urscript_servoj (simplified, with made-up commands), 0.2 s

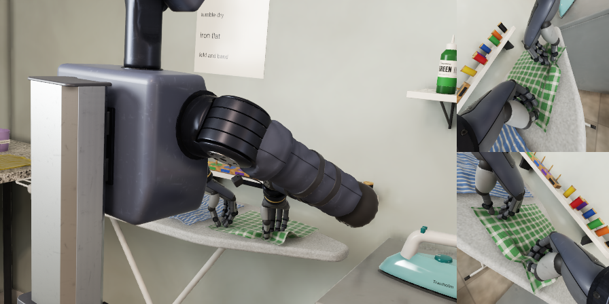R joints 60 21 -81 92 -142 59 -137, 547 31 893, 0 1 -100, 83 55 1, 5, tips 15 40 122, 21 60 125, 4 62 124, -12 58 122, -28 60 110. L joints 51 54 -73 108 49 -49 26, 518 177 893, 0 0 -100, -83 55 0, 7, tips 16 -40 122, 21 -61 124, 4 -62 124, -12 -62 122, -27 -64 109. Torso joints 760. Base. Camera -639 -814 1403, 75 63 -19, 66 -75 7
right: servoj([1.0492, 0.3658, -1.4223, 1.6120, -2.4844, 1.0302, -2.3838])
right: rq_move(240)
right: set_thumb([0.015, 0.040, 0.122])
right: set_index([0.021, 0.060, 0.125])
right: set_middle([0.004, 0.062, 0.124])
right: set_ring([-0.012, 0.058, 0.122])
right: set_little([-0.028, 0.060, 0.110])
left: servoj([0.8974, 0.9371, -1.2684, 1.8883, 0.8581, -0.8496, 0.4491])
left: rq_move(236)
left: set_thumb([0.016, -0.040, 0.122])
left: set_index([0.021, -0.061, 0.124])
left: set_middle([0.004, -0.062, 0.124])
left: set_ring([-0.012, -0.062, 0.122])
left: set_little([-0.027, -0.064, 0.109])
set_torso([0.760])
set_base([0.000, 0.000, 0.0000])

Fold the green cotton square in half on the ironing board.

right: servoj([1.0481, 0.3659, -1.4245, 1.6063, -2.4805, 1.0311, -2.3872])
right: rq_move(229)
right: set_thumb([0.015, 0.034, 0.124])
right: set_index([0.021, 0.060, 0.126])
right: set_middle([0.004, 0.061, 0.125])
right: set_ring([-0.012, 0.060, 0.122])
right: set_little([-0.028, 0.062, 0.110])
left: servoj([0.8972, 0.9335, -1.2710, 1.8814, 0.8597, -0.8502, 0.4459])
left: rq_move(225)
left: set_thumb([0.016, -0.039, 0.123])
left: set_index([0.021, -0.064, 0.125])
left: set_middle([0.004, -0.063, 0.125])
left: set_ring([-0.012, -0.059, 0.122])
left: set_little([-0.027, -0.062, 0.109])
set_base([0.000, 0.000, -0.0001])
